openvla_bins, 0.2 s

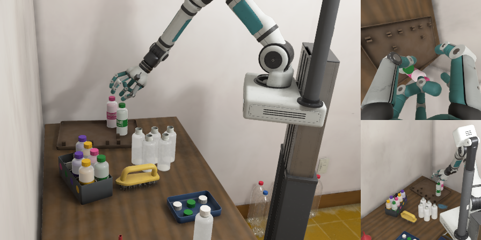R -260 -113 1797, -67 73 15, -46 -56 69, 60, tips 0 -29 147, 55 -17 147, 34 46 146, -16 23 147, 20 6 93. Base. Camera 854, 6 -91 -41

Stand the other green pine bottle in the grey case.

128 132 136 127 129 128 97 128 128 128 128 128 128 128 128 128 128 128 128 128 128 128 128 128 128
